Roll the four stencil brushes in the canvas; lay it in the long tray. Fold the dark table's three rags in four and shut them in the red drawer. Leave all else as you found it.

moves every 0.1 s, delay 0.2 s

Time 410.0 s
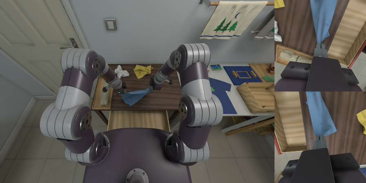C558 R527670362474596508485488598002e547557318 L479670354522596515516512402002e462556308 E500557

R503462483503506499500 L501462493503506502500
R502465484503505498500 L501465493503506502500
R501473488503504499500 L501474495503504501500
R501482492502503499500 L500482497502503501500
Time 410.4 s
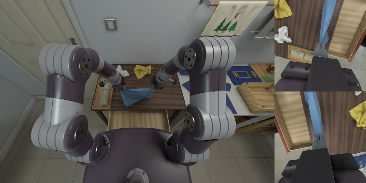C558 R529654356477596516494482598002e548544303 L479654352521596519507518402002e462545297 E500557

R501490497 L500491498
hold
hold
hold
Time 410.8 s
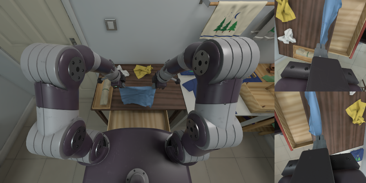C558 R529646353479596520498479598002e548539295 L479646351520596521502521402002e462541291 E500557

R500499498
hold
hold
hold
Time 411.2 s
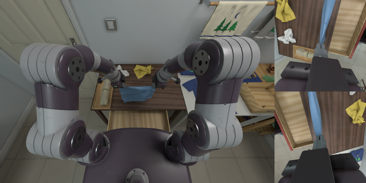C558 R529646352479596520498479598002e548539294 L480646351520596521502521402002e462541290 E500557

hold
hold
hold
hold
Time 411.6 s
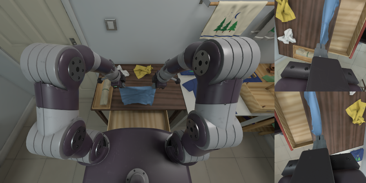C558 R529645352479596520498479598002e548539294 L480646351520596521502521402002e462541290 E500557

hold
hold
hold
hold
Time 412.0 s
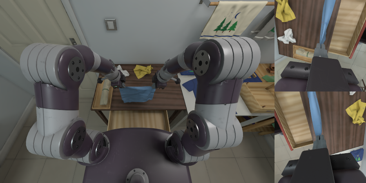C558 R529645352479596520498479598002e548539294 L480646351520596521502521402002e462541290 E500557

hold
hold
hold
hold
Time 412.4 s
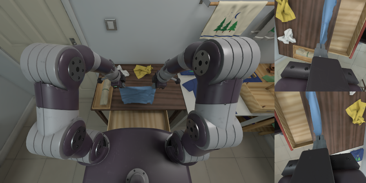C558 R529645352479596520498479598002e548539294 L480646351520596521502521402002e462541290 E500557

hold
hold
hold
hold
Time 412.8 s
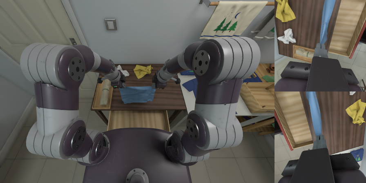C558 R529645352479596520498479598002e548539294 L480646351520596521502521402002e462541290 E500557

hold
hold
hold
R500503496499500500500 L500502496499500501500
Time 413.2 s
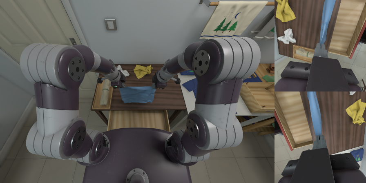C558 R529645352479596520498479598002e548539294 L480646351520596521502521402002e462541290 E500557

R500506493498500499500 L500506493
R500511490497501498500 L500511490497500502500
R500514488496501498500 L500514488496500502500
R499516490 L500516490496500502500
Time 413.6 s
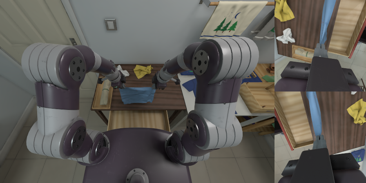C558 R529647351479596518498481598002e548539295 L480647350520596520502520402002e462541291 E500557

R499516495497500499500 L500517495497500501500
R500516502 L500516503
R500515510499500499500 L500515510499500501500
R500515515499500500500 L500514515499500501500
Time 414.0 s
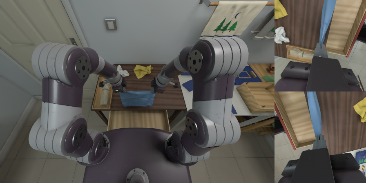C558 R529654348481597514498486599002e547541299 L480654347517597514502514401002e463544295 E500557

R501514517498500500500 L500514517498500500500
R501514518498500500500 L500514518498500500500
R500514519498500500500 L500515519498500500500
R500515520498500500500 L500516520498500500500
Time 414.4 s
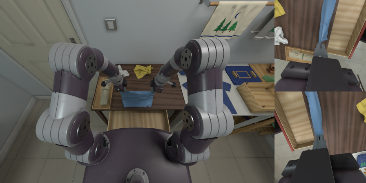C558 R529660353482598511498488599002e546547307 L480660351517598512502512401002e464549303 E500557

R501517521498501500500 L500517521498499499500
R501518522498501501500 L500517522498499499500
R500518522498500501500 L500518523499500499500
R500519523499500501500 L500519523499500499500
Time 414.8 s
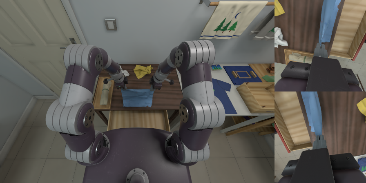C558 R529667362482598507498493600002e545555317 L480668361517598507502507400002e464557313 E500557

R500519523499500501500 L499520523498500499500
R501519523498500501500 L499519523498500499500
R501519523498500501500 L500519523498500499500
R501519523499500501500 L500518523499500499500
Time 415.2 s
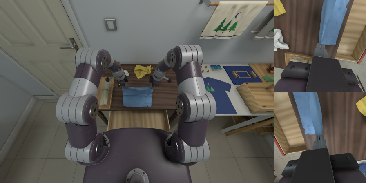C558 R529675370481598504498496600002e545565326 L479675369519598505502504400002e464567322 E500557

R501517522499500501500 L500518521499500499500
R500513517 L500514516
R500509511500501500500 L500509511500500500500
R500504505500501500500 L500504505500500500500
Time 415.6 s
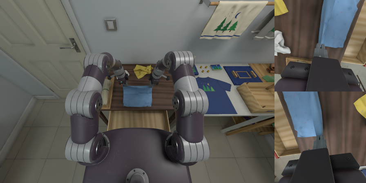C558 R529684381479598500498500600002e546577333 L479684380520598501502500400002e463579330 E500557

hold
hold
hold
hold
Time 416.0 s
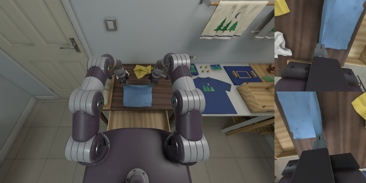C558 R529687385479598499498500600002e546581335 L479687383521598500502500400002e463583332 E500557

R500500495 L499500495
R499502490 L499501490
R498503484 L498503484
R498505480 L498505480
